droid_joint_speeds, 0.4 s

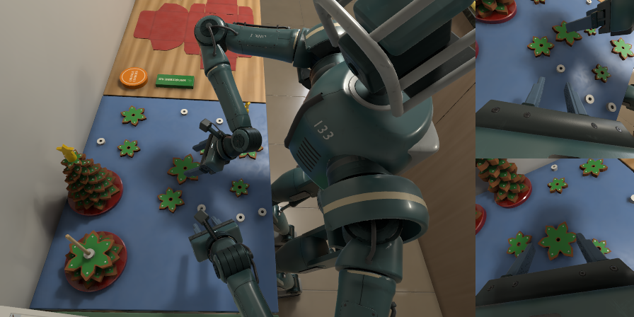R joints 88 16 -115 127 -144 99 128, 397 -61 70, 70 -13 -71, -18 -98 0, 81. L joints 69 74 -97 136 -116 31 3, 347 137 74, 31 -63 -71, -90 -44 0, 39. Torso joints 367. Base. Camera 308 422 829, -5 -55 -84, -100 -1 6

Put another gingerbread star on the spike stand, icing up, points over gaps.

[0.03, -0.16, -0.11, -0.04, 0.06, 0.02, 0.18, 0.26, -0.03, -0.02, -0.21, 0.14, 0.70, 0.08, -1.30, 0.64, -0.001, 0.000, 0.000, 0.000]
